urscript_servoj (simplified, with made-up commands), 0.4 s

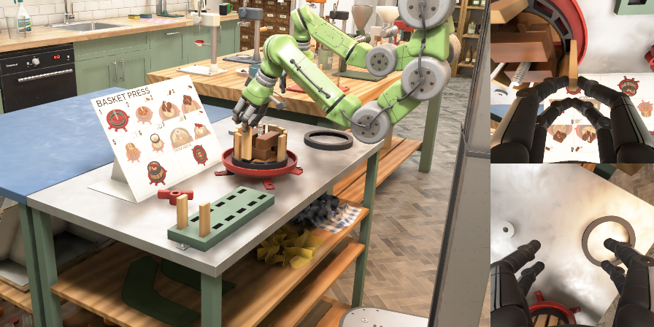R joints 14 -20 82 54 113 144 -87, 479 -342 193, 5 -19 -98, -98 -21 -1, 89, tips 19 -52 147, 18 53 147, -18 53 147, -18 -52 147. L joints -10 -7 36 98 140 125 40, 543 101 177, 43 -14 -89, 31 95 0, 6, tips 18 12 146, 18 -11 146, -18 -5 146, -18 5 146. Torso joints 776. Base. Camera 87 1549 630, 28 -89 -36, -95 -30 2
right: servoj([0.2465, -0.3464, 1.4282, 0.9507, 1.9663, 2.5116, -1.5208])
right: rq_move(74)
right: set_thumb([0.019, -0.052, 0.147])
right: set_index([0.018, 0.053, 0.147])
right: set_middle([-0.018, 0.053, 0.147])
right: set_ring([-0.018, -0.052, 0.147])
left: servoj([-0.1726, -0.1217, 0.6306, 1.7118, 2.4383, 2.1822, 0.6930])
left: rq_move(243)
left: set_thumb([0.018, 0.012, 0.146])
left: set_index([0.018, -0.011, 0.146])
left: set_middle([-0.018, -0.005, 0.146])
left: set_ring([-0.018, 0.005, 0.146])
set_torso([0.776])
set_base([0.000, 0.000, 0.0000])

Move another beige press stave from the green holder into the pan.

right: servoj([0.2470, -0.3472, 1.4287, 0.9514, 1.9669, 2.5119, -1.5212])
right: set_thumb([0.019, -0.053, 0.147])
right: set_ring([-0.018, -0.053, 0.147])
left: servoj([-0.2181, -0.1116, 0.6094, 1.7112, 2.4154, 2.1518, 0.7917])
left: rq_move(255)
left: set_thumb([0.018, -0.004, 0.139])
left: set_index([0.018, 0.011, 0.135])
left: set_middle([-0.018, 0.019, 0.132])
left: set_ring([-0.018, -0.018, 0.132])
set_base([0.000, 0.000, -0.0001])
